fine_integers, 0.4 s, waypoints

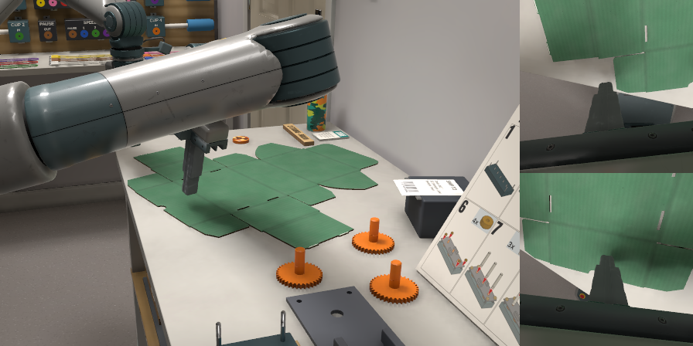R 497 28 46, -4 25 -97, 15 -96 -25, 0. L 463 251 83, 0 0 -100, 16 -99 0, 0. Base. Camera 63 -997 501, 47 81 -36, 87 -50 1
49736,2796,4579,-28778,-2188,323,0,46277,25102,8306,31307,2523,-14,0,0,0,0

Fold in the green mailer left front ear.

49743,2726,954,-28772,-2201,292,20,46245,24865,2262,31309,2523,-26,0,2,42,0
